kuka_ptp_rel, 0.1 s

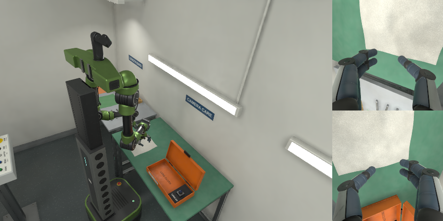R joints -31 -8 93 13 -101 39, 362 -54 886, 33 -4 -94, 94 -10 33, 53, tips 0 -36 145, 12 35 146, -12 34 146. L joints -15 -11 95 3 -105 9, 379 139 884, 32 -4 -95, -94 11 -32, 46, tips 0 32 145, 12 -31 147, -12 -31 147. Torso joints 824. Base. Camera -522 -1160 2225, 59 58 -56, 73 -68 7

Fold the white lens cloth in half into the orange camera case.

R: PTP_REL {A1 0.73, A2 1.14, A3 -1.89, A4 0.77, A5 -0.98, A6 -0.64}
R: GRIP(45.9)
R: SET_thumb({thumb_x 0.0, thumb_y 5.1, thumb_z -1.0})
R: SET_index({index_x 0.0, index_y -3.0, index_z -0.5})
R: SET_middle({middle_x 0.0, middle_y -3.0, middle_z -0.5})
L: PTP_REL {A1 0.19, A2 1.27, A3 -2.02, A4 0.12, A5 -1.08, A6 -0.36}
L: GRIP(45.6)
